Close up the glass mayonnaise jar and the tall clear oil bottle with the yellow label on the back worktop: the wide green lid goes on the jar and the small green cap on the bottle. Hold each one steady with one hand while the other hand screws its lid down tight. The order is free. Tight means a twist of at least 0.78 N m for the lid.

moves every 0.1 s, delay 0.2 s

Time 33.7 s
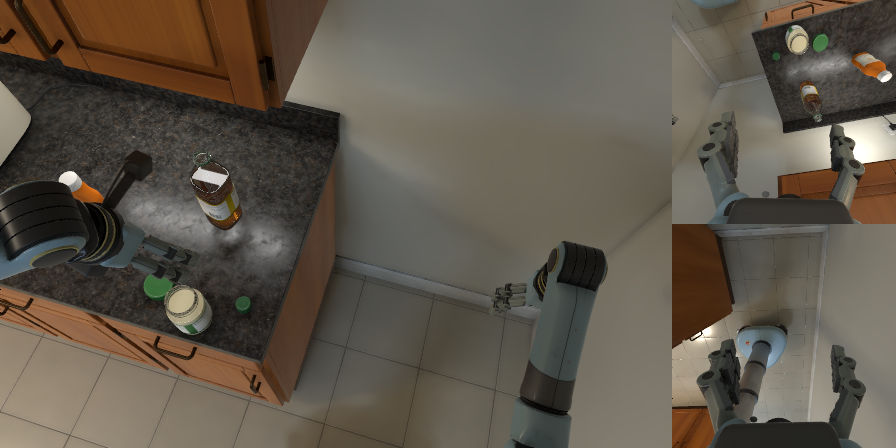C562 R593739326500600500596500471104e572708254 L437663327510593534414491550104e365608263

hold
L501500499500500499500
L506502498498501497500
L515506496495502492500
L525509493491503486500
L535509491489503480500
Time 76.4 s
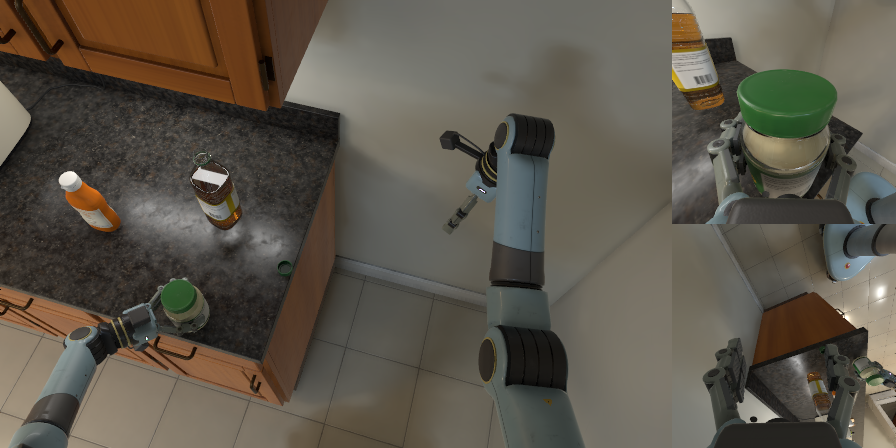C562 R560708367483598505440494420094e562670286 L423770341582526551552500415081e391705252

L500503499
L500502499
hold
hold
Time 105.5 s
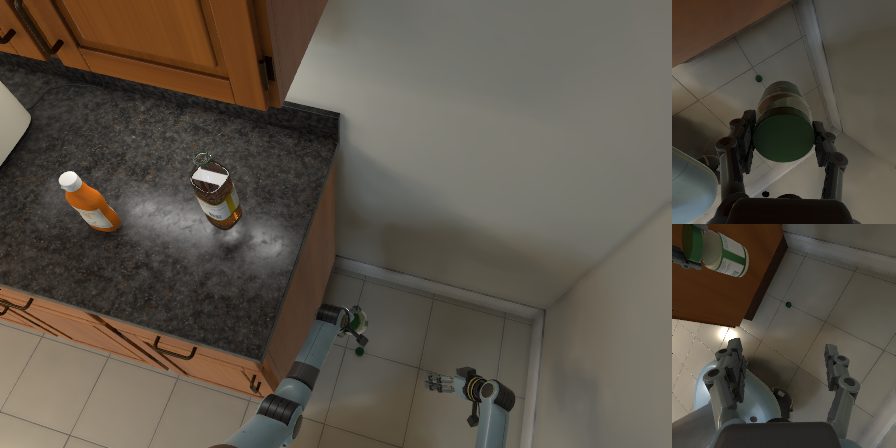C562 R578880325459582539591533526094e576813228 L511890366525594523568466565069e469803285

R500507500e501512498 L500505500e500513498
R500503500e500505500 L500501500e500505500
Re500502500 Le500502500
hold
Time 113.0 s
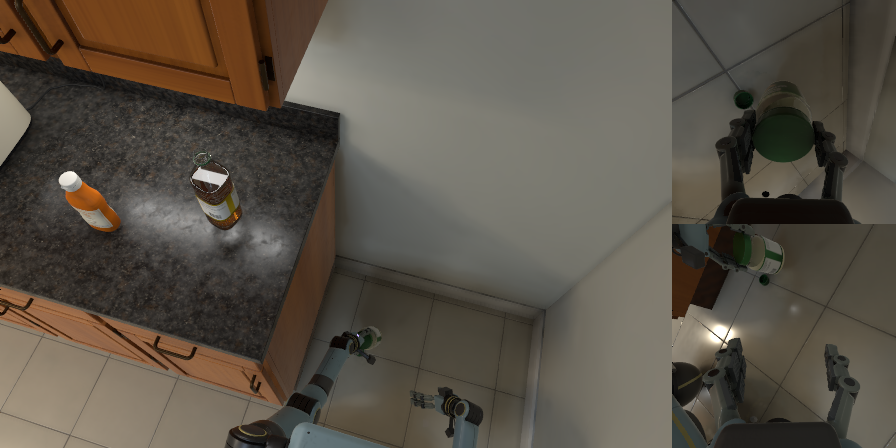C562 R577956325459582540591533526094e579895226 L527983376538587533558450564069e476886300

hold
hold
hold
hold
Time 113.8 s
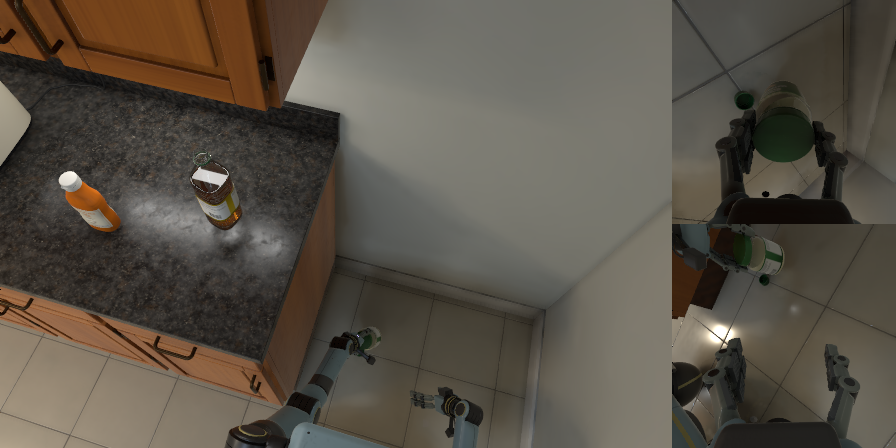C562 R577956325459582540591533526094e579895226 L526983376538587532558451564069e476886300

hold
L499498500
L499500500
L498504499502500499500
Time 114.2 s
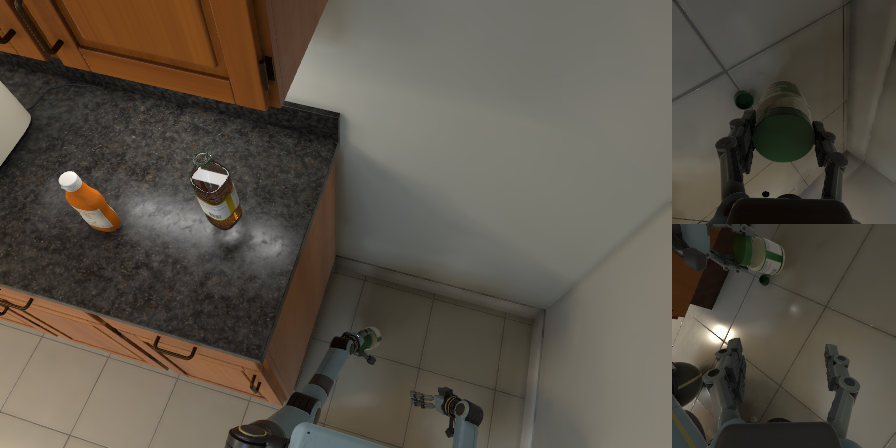C562 R577956325459582540591533526094e579895226 L527983376538587532558451564069e476886300

L497506498
L494506495
L493504494500501500500
L491501491499501500500
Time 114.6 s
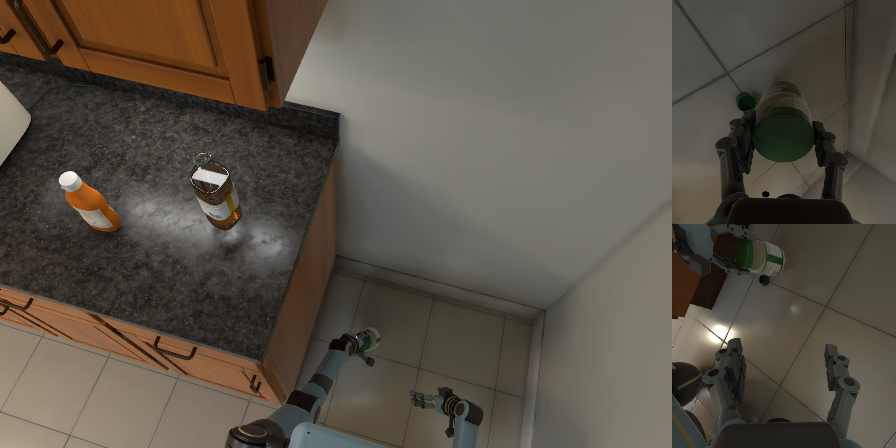C562 R577956325459582540591533526094e579895226 L526986375538586533558450564069e476885302

L490499490498502501500
L490497489498503502500
L490497488498503502500
L490497488498503502500
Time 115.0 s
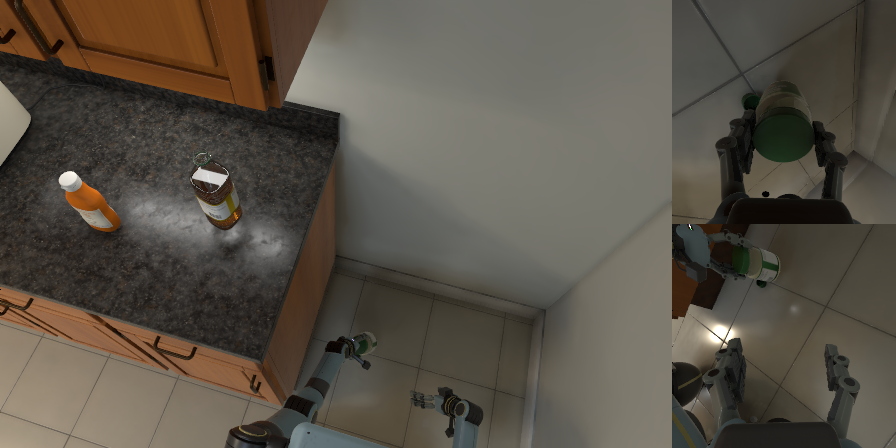C562 R577956325459582540591533526094e579895226 L522987371537588530561453564069e474887298

L489497488498503502500
L490497489498503502500
L489497489498503502500
L490498489498503502500
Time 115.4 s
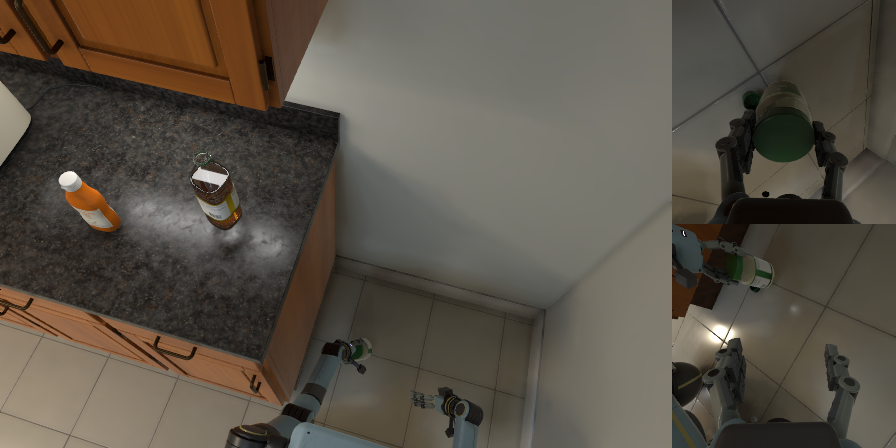C562 R577956325459582540591533526094e579895226 L518987366535591525565458563069e472890293

L491497490499503502500
L493497492499502501500
L495498495500502501500
L498498498500501500500
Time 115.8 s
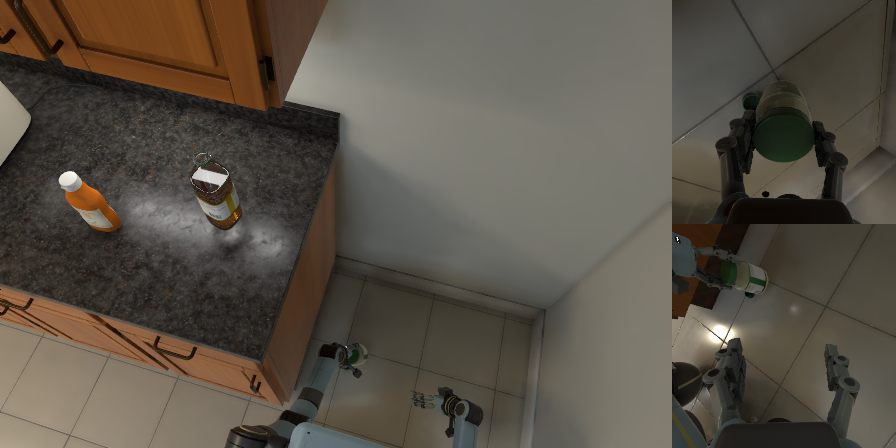C562 R577956325459582540591533526094e579895226 L514987362532593520570463561069e470892289

hold
hold
hold
L498497500
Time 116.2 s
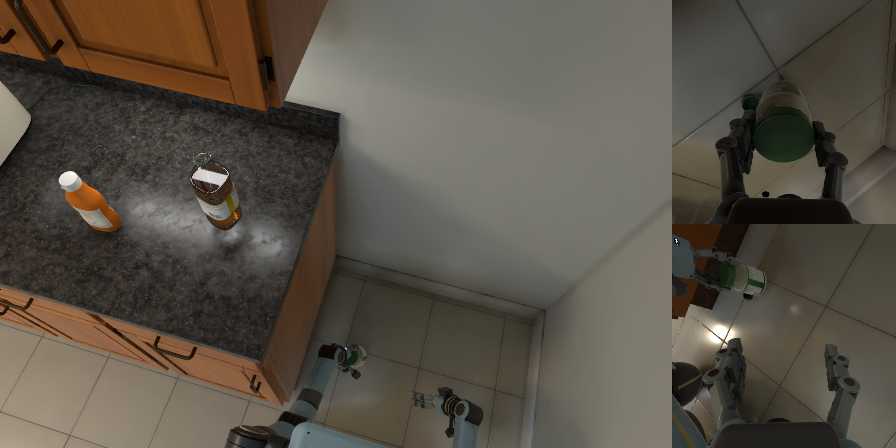C562 R577956325459582540591533526094e579895226 L513987361532593519571464561069e469892288

L496497501
L494497502
L492497502500500500500
L491497499500501501500
L490497494499502501500
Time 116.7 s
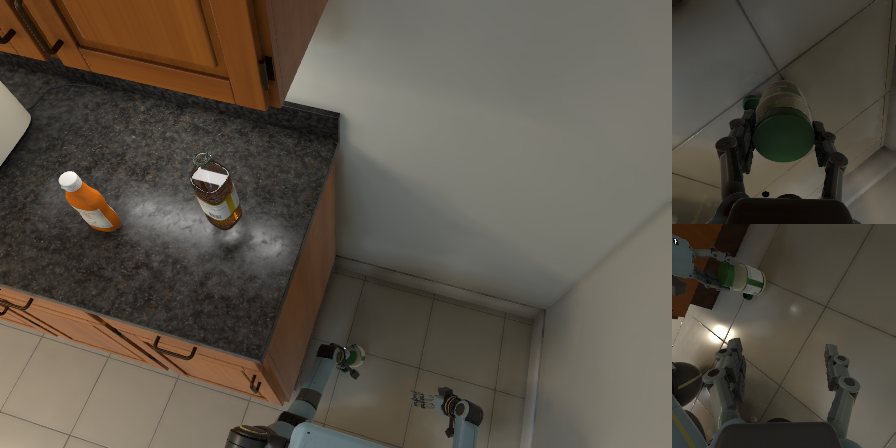C562 R577956325459582540591533526094e579895226 L511987361532593519571464561069e468892288

L491497490499502501500
L491497489498502502500
L491498488498501502500
L491498488499501502500
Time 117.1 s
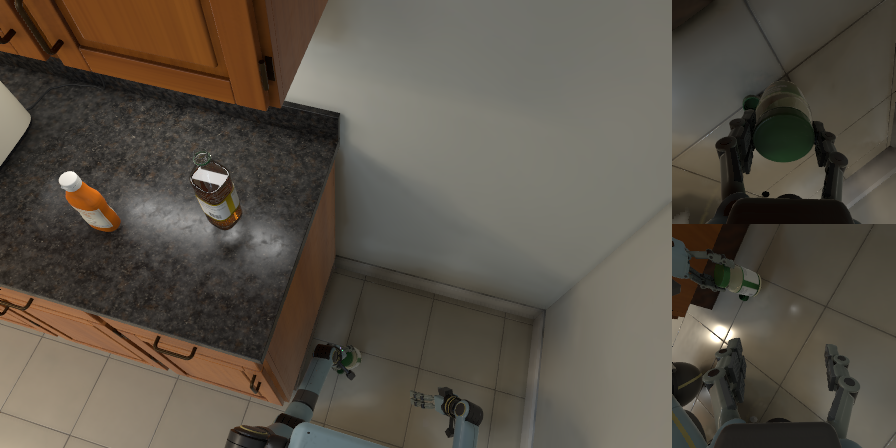C562 R577956325459582540591533526094e579895226 L508987359530594517573466560069e466893286

L491498487499502502500
L491498487498502502500
L492498489
L493498490499500501500
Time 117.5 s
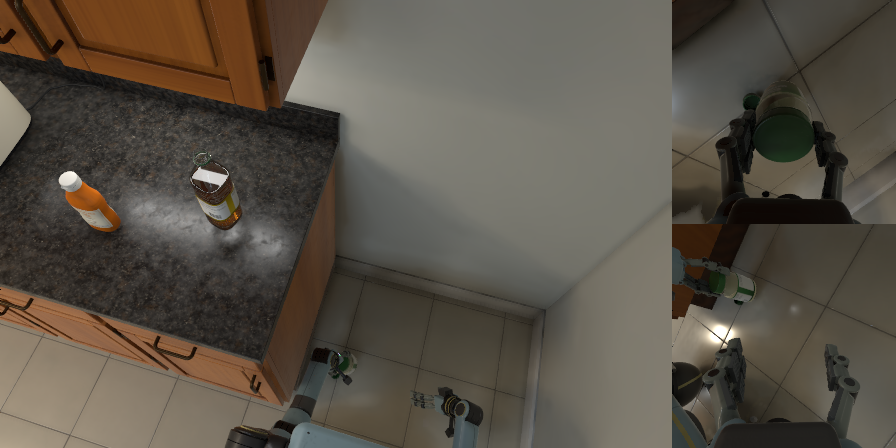C562 R577956325459582540591533526094e579895226 L504987354527595513575471559069e465894282

L495498492
L496498494500500501500
hold
hold
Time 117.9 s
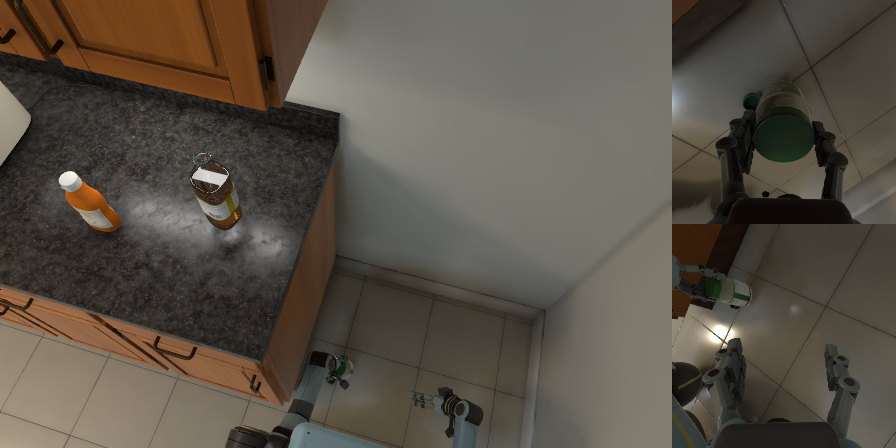C562 R577956325459582540591533526094e579895226 L501987350525596511576474559069e464895278

hold
L500497501500499499500
L500497502500497499500
L499497505500492499500
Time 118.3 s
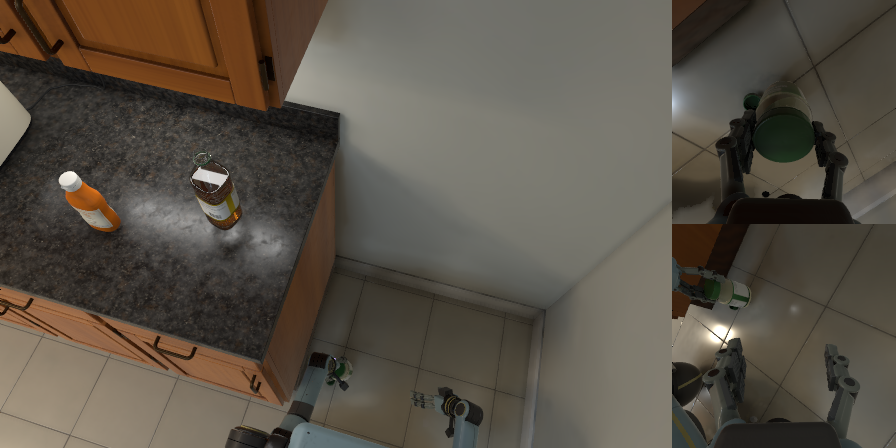C562 R577956325459582540591533526094e579895226 L500987349524597511577474559068e463895277

L497496506501488499500
L494496507500485499500
L492497506500483500500
L491497506500481500500
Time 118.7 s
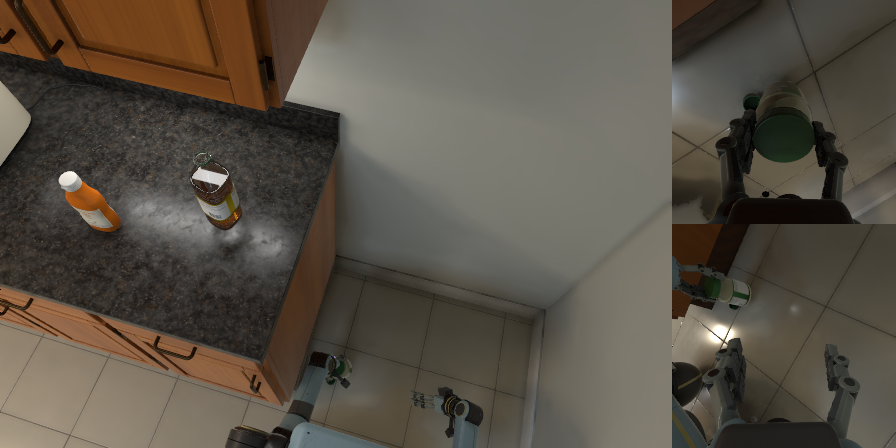C562 R577956325459582540591533526094e579895226 L500987351523596513570474567068e463895278

L491497503500482499500
L491497501500485499500
L491498498500488500500
L493498493499492500500
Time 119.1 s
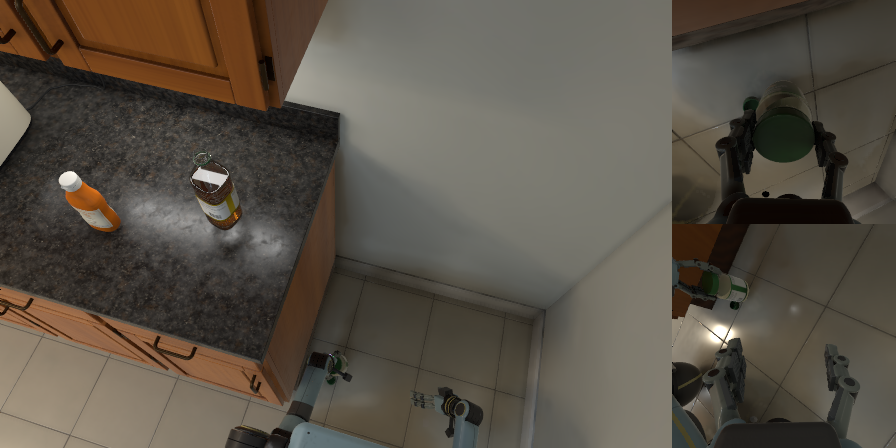C562 R577956325459582540591533526094e579895226 L497987353518597518551475582068e463895277

L494497489499496500500
L495497486
L495498485500500500500
L496498485499500500500
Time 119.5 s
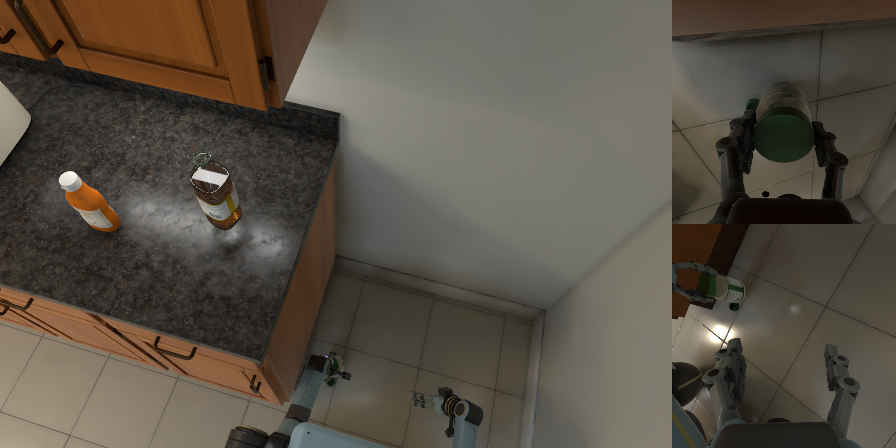C562 R577956325459582540591533526094e579895226 L493987351515597519540477589068e462895274

L495498485
L495497486499500500500
L495498485499500501500
L496498486499500501500
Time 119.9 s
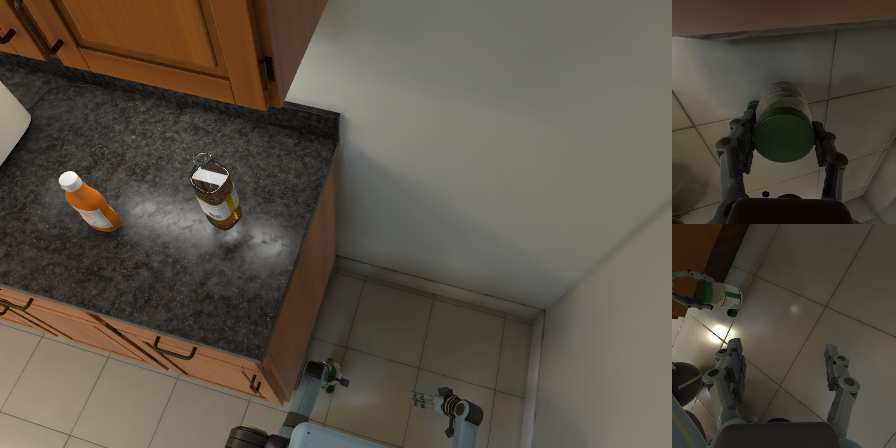C562 R577956325459582540591533526094e579895226 L491987345515597517540478589068e460896268

L496498486
L497497491
L498497494500500500500
hold
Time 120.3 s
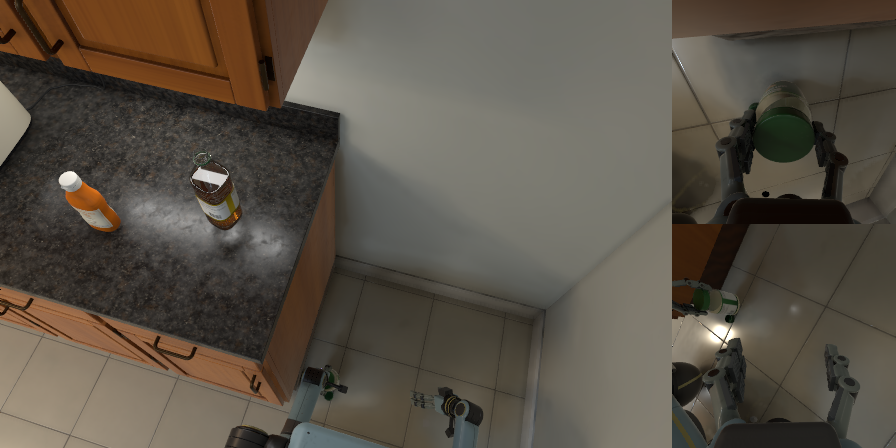C562 R577956325459582540591533526094e579895226 L490987339514598515541480589068e459896263

hold
hold
L501496502
L502494505
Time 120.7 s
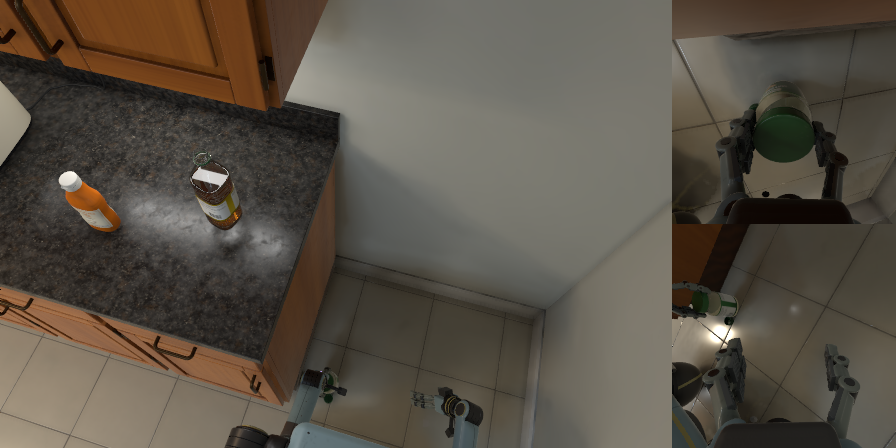C562 R577956325459582540591533526094e579895226 L489987337513598515541481589068e459896262

L505492510499500500500
L508492515498501501500
L512494520496503502500
L515496522495504502500
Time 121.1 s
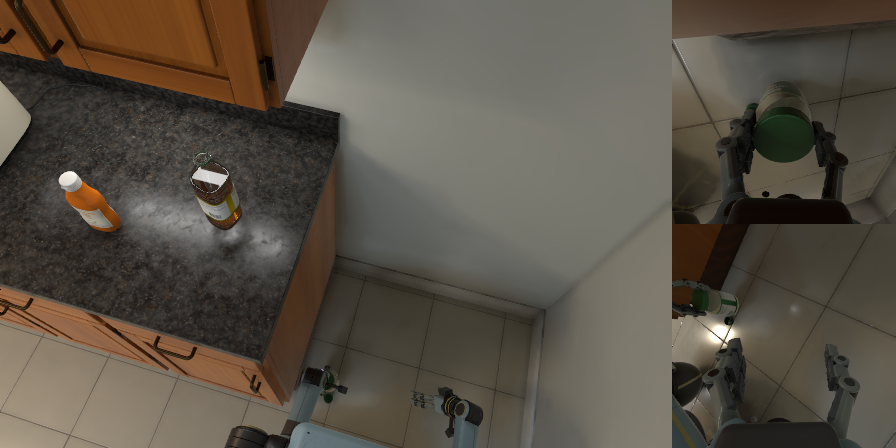C562 R577956325459582540591533526094e579895226 L490986339513598514541482589068e460896264

L517497523494505503500
L518497523494505503500
L517498522494505503500
L515499520495504503500
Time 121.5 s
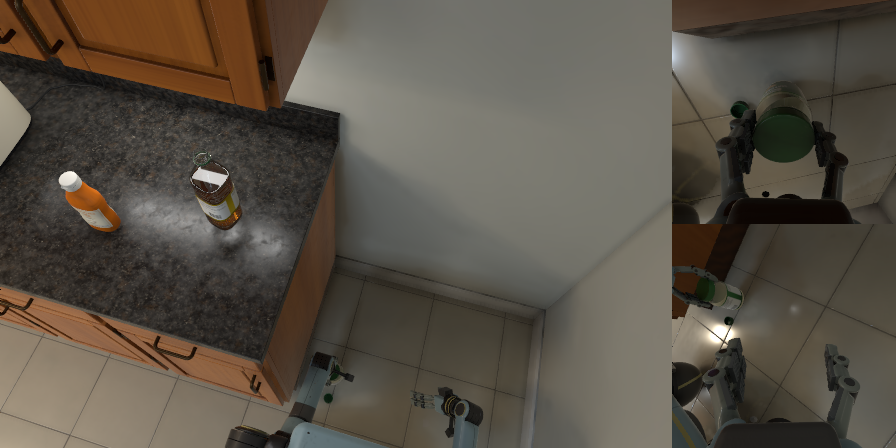C562 R577956325459582540591533526094e579895226 L496986348510599506546490588068e465894278

L510503514496503502500
L507504509498502501500
L502505503
L501503501
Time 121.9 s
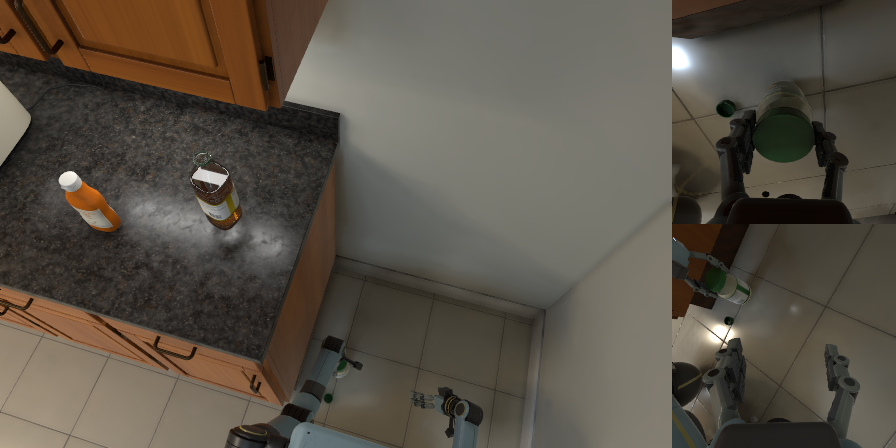C562 R577956325459582540591533526094e579895226 L502987356506600498551499586068e472889295

L500504500
L499505500
L499505500
hold
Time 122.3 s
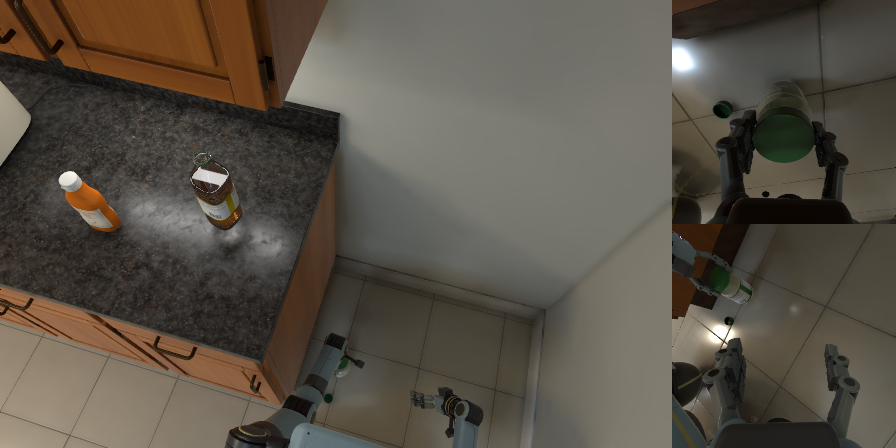C562 R577956325459582540591533526094e579895226 L502989357504600496552501585068e473887299

hold
L499504499
L499503499
L499501499
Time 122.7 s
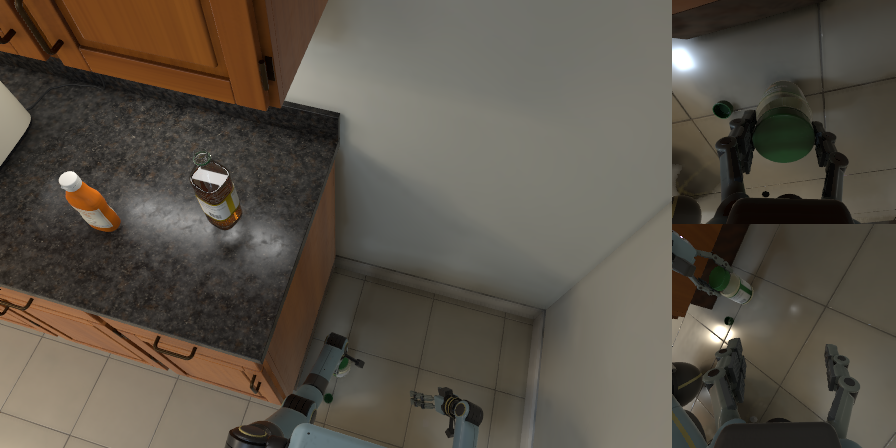C562 R577956325459582540591533526094e579895226 L503989357504600496552502586068e473887299

L499500500
L499499500
L499500500500500499534
hold
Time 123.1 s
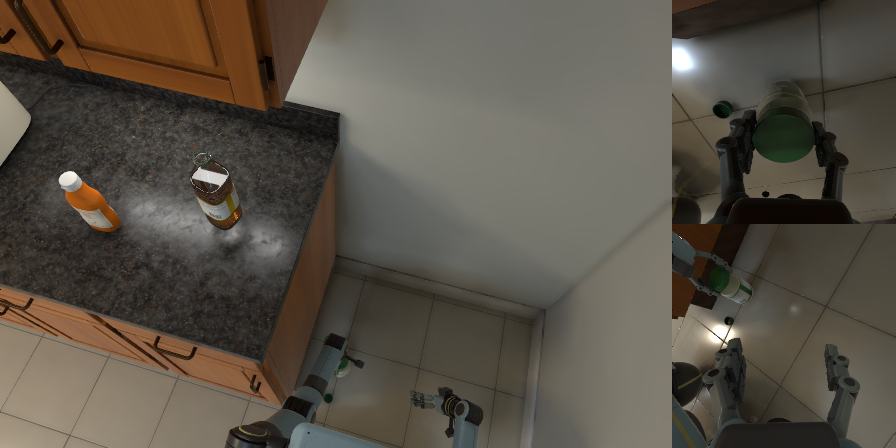C562 R577956325459582540591533526094e579895226 L502989357504600497552501586068e473888298

hold
hold
hold
hold
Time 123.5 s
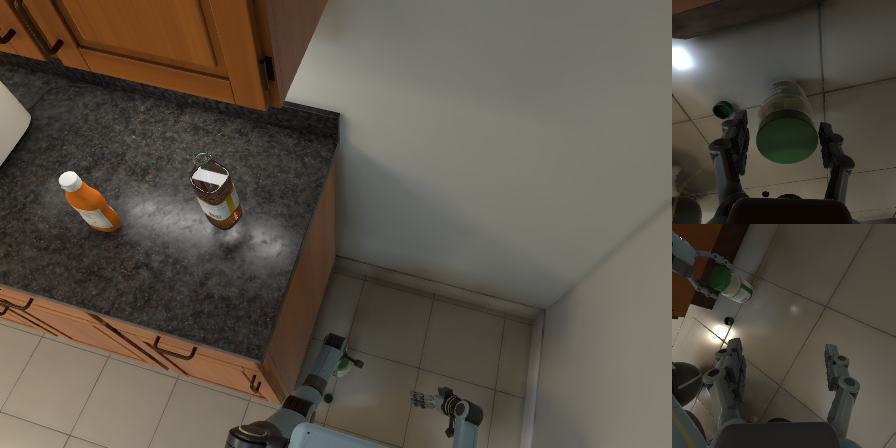C562 R577956325459582540591533526094e579895226 L502989357505600496552500586091e473888298

hold
hold
hold
hold
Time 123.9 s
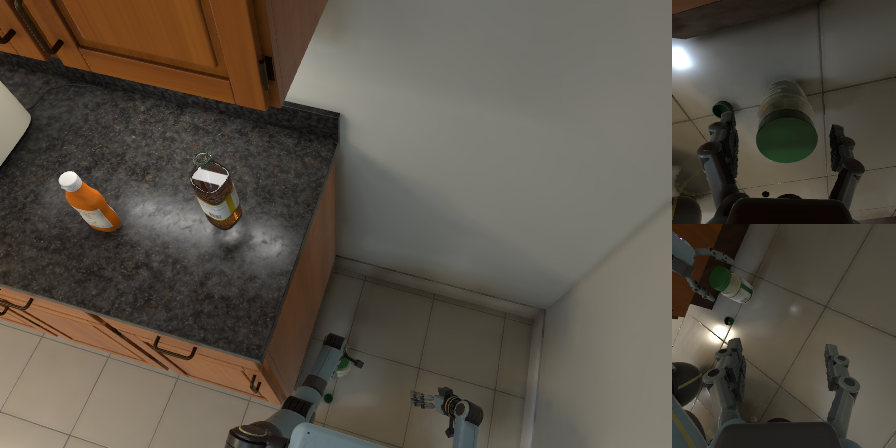C562 R577956325459582540591533526094e579895226 L502989357505600497552500586104e472888298

hold
L500500499
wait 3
L500496500
L500491500
L500483499500501500500
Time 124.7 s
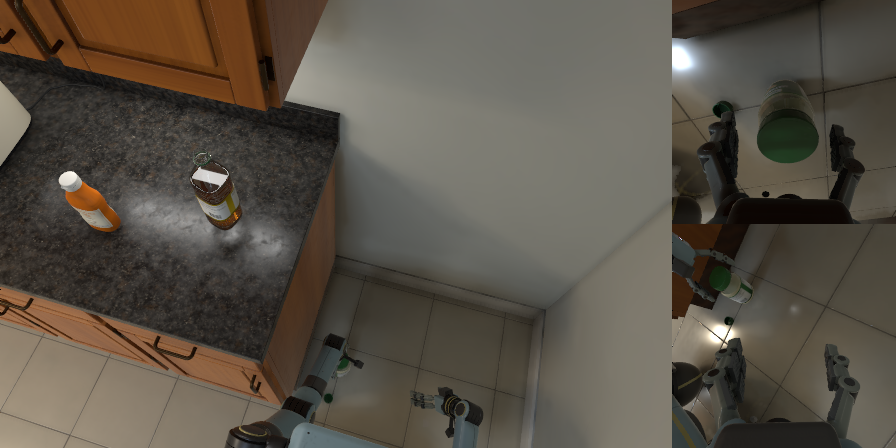C562 R577956325459582540591533526094e579895226 L502989356505600497552500586104e472888298

L500478498500502500500
L500477494499508500500
L501480490497515500500
L501487482497523497500
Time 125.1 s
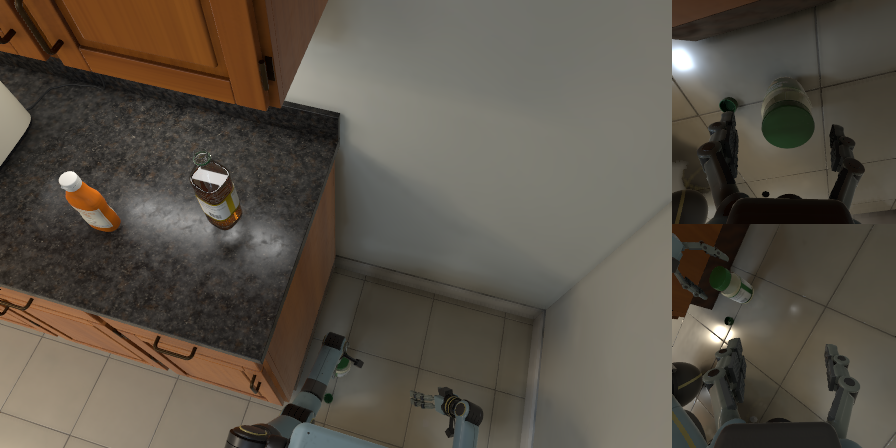C562 R577956325459582540591533526094e579895226 L502982356505600497554500584104e472890293

L500496475498529494500
L497508469500532492500
L494516467502532492500
L491523467503531495500
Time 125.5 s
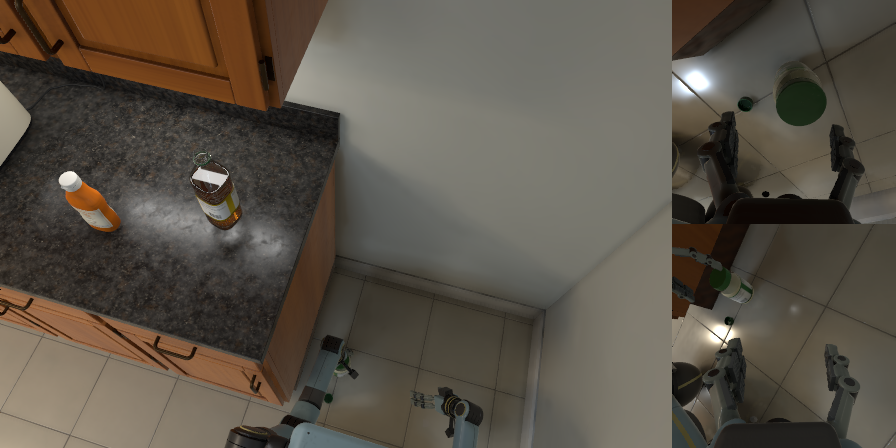C562 R577956325459582540591533526094e579895226 L502977348509599491579498561104e471892286

L490527470503530498500
L488530473504530502500
L485531476505529505500
L484529478507526507500
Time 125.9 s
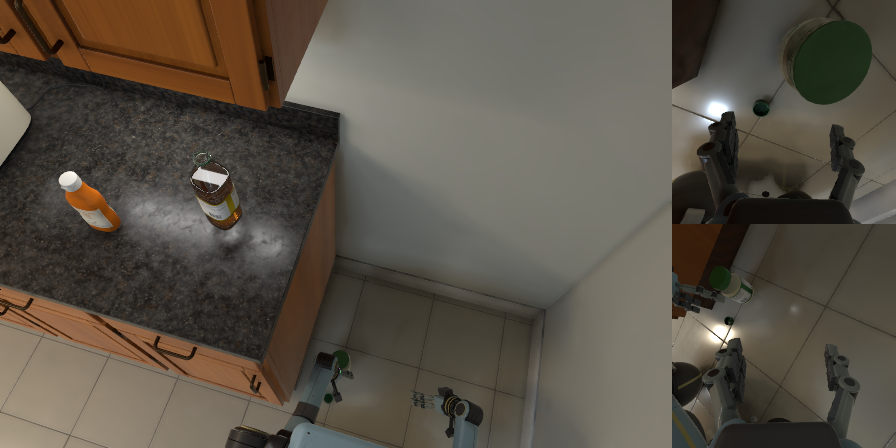C562 R577956325459582540591533526094e579895226 L499987335512599489597490521104e467894276

L485526483508523506500
L488520487507518505500
L491513493506511503500
L496505496503505501500
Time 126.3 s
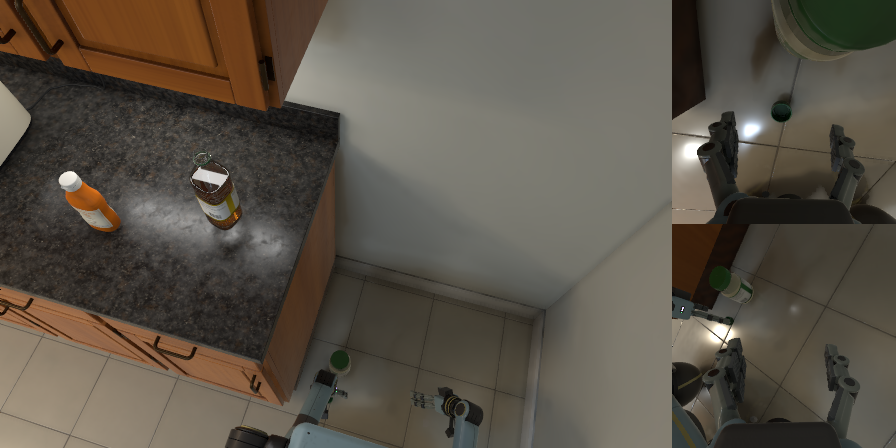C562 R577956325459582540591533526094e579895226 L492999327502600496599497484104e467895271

hold
hold
L500500500
L500500500500500500462
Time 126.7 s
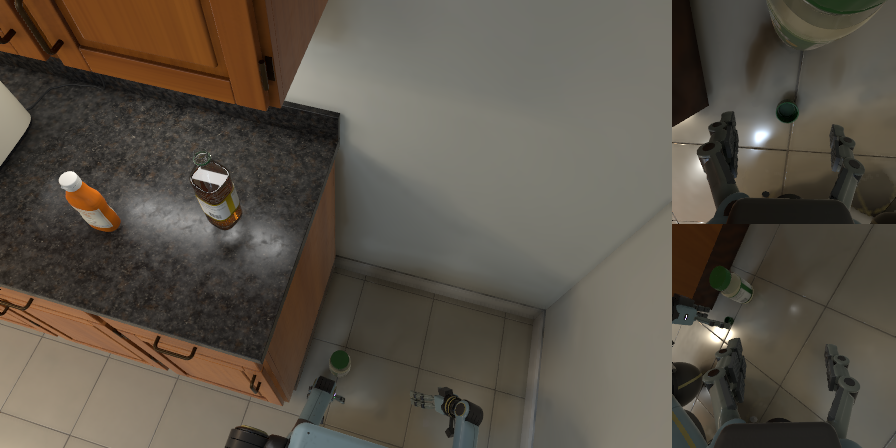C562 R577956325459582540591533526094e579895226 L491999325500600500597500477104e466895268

L501503501
L502507502
L503513504
L503517504
L502517503
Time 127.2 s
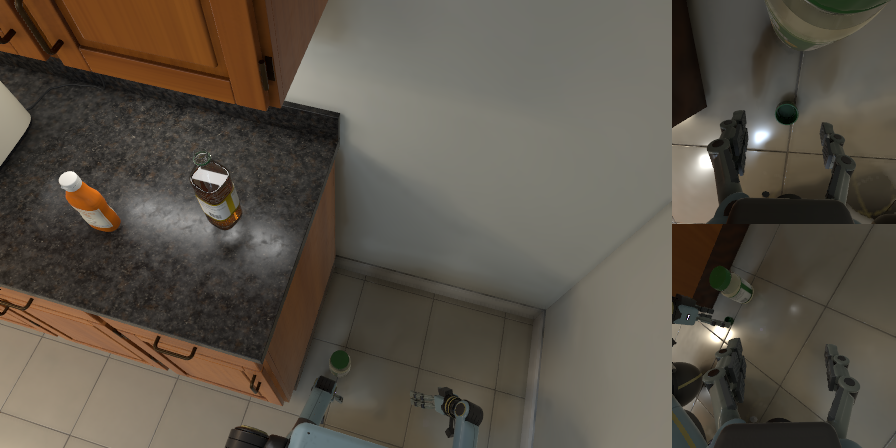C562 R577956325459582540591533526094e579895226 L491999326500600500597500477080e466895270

L501515501
L501511500
L501507500
hold
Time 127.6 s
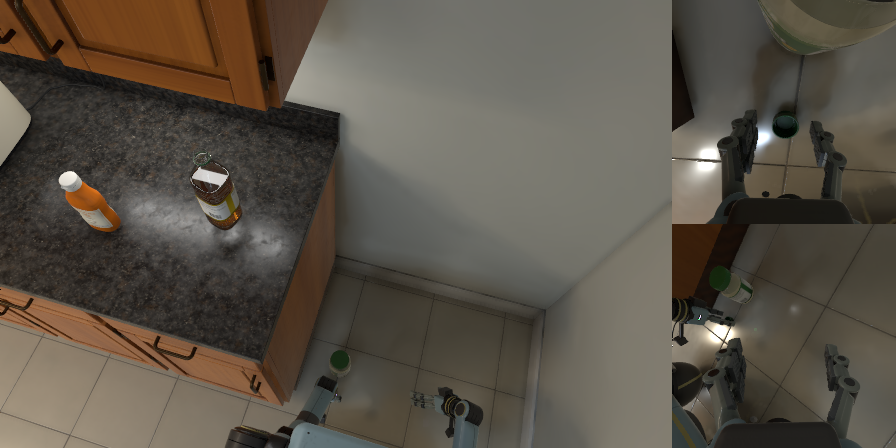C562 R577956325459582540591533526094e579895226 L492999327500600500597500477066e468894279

hold
hold
L500499500500500500464
hold
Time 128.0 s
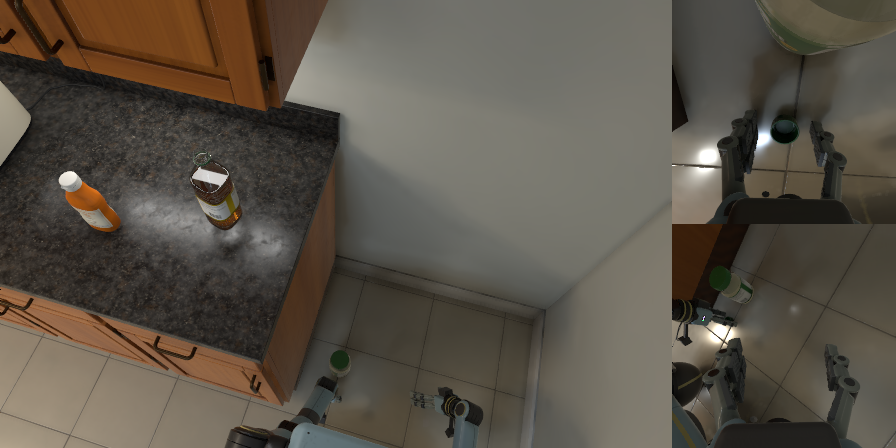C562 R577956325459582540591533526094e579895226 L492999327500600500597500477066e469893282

hold
hold
hold
L500500500
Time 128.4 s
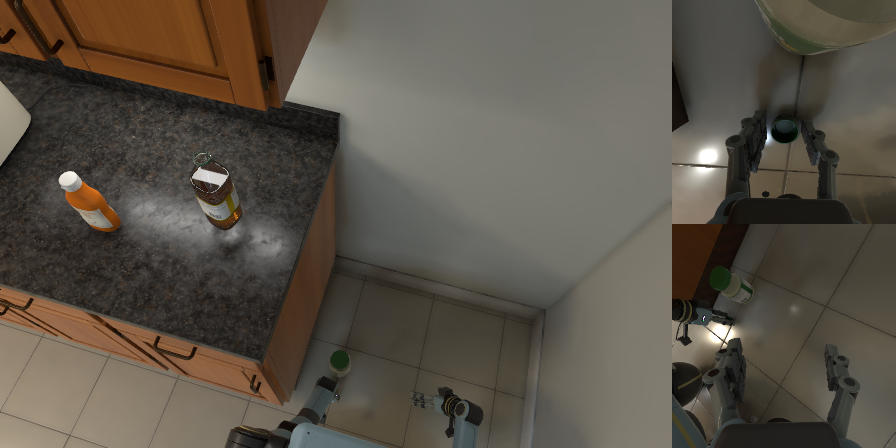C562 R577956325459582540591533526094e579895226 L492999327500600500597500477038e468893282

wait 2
R499499500501501503472 L501495500
R497498500502503507500 L502488500499498500500
R494496499503505513500 L508478501495495498500
R491495498504506518500 L515471501491492495500
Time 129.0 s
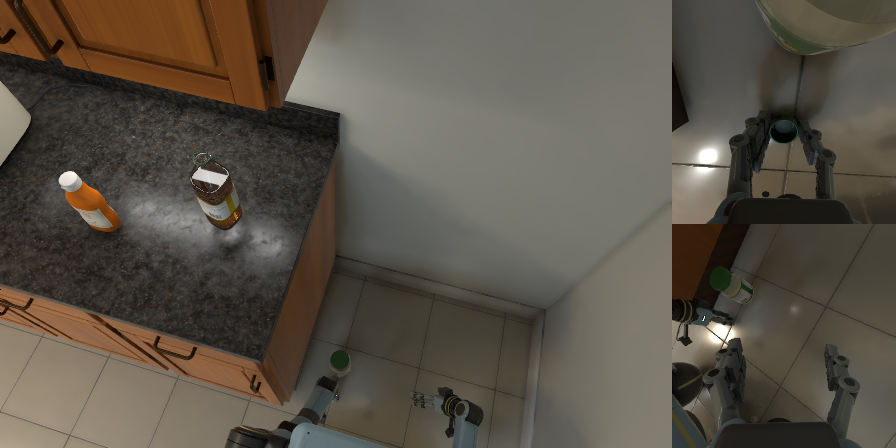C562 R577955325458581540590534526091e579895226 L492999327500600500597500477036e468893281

R488494498505506522500 L524466502486490492500
R488493498506506523500 L530464501483491489500
R487492498506504523500 L535460501483495486500
R487492498507501522500 L537458498485500483500
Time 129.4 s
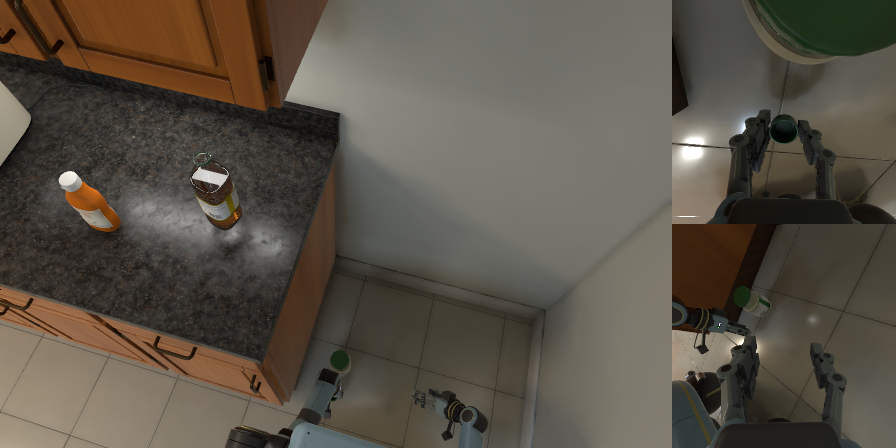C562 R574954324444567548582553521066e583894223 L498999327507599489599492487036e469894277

R487491499510499520500 L538457497488504480500
R486490499513498518500 L538456497490508478500
R486489498517498515500 L537454497491510477500
R487489498520498513500 L535453498492510476500
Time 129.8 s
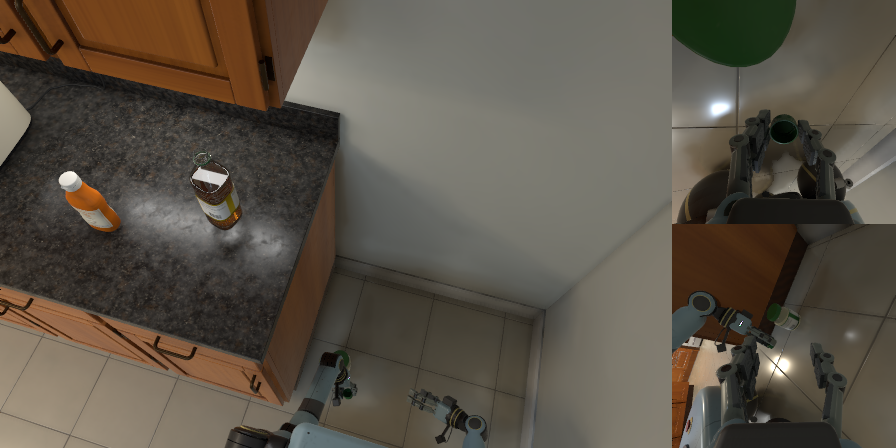C562 R568951324428541556563574526066e585894224 L513984327528591470595469494036e470893281

R487489498522498511500 L533452499492509476500
R486489498524499509500 L531452500492508476500
R486488496525501508500 L530450502491506477500
R486488495525503508500 L528450502490505477500
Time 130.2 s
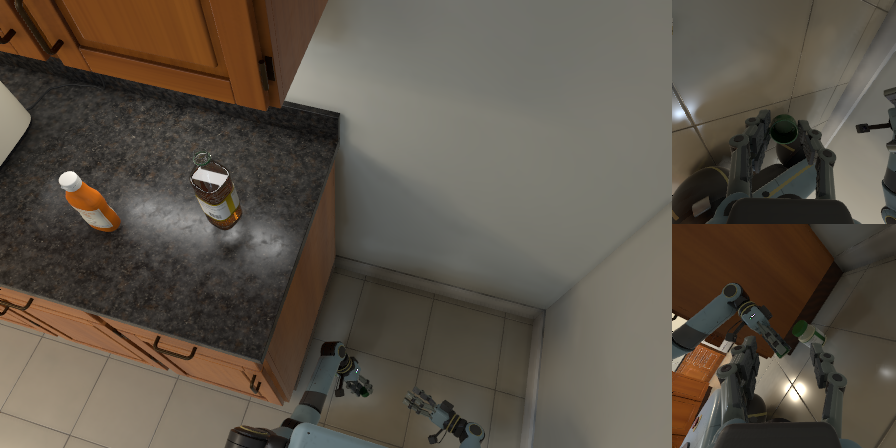C562 R563946323421511560547574548066e583894228 L527965326550574455579439488036e471892284

R486488493524504507500 L526451502491504478500
R487489493521505507500 L523455502492503480500
R490491494516504505500 L517465501493502485500
R493494496510503503500 L511476501495502490500
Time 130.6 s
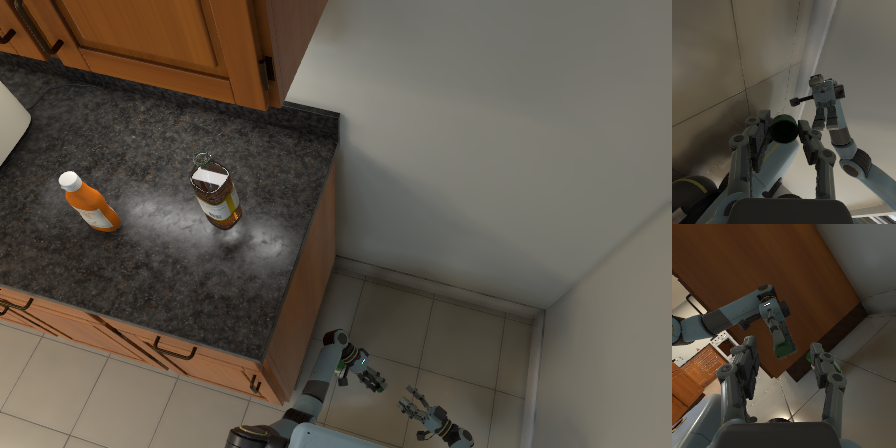C562 R557942321424480562542558570066e579895235 L539945327566549444555417492036e473890290

R497497498505502502500 L505488500
R499499499
L501499500500500499500
hold
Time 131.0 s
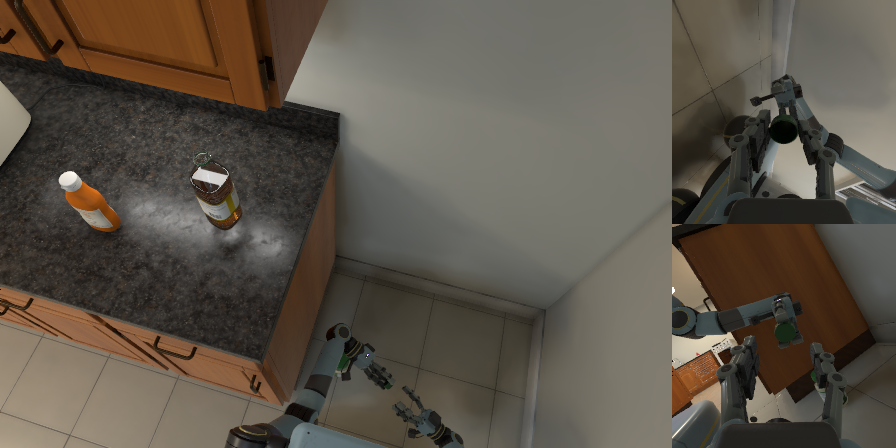C562 R554939319429466561542548576066e577896239 L544935328571535439542409497036e474889293

hold
R498498502
R495496505
R491493509
